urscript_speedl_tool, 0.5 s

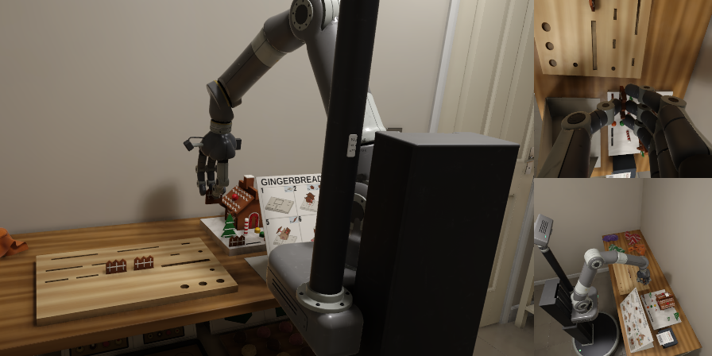R -123 390 1263, -6 99 11, -45 -12 88, 3, tips 0 -14 176, 30 11 178, 0 13 178, -30 11 179. Base. Camera 594, 2 26 96, 100 -7 0

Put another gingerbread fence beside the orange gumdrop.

speedl(in_tool([-0.203, -0.028, 0.047, -0.01, -0.01, -0.02]), a=5)
rq_move(255)
set_thumb([0.000, 0.000, 0.000])
set_index([0.000, 0.000, 0.000])
set_middle([0.000, 0.000, 0.000])
set_ring([0.000, 0.000, 0.000])
set_base([0.000, 0.000, 0.000])
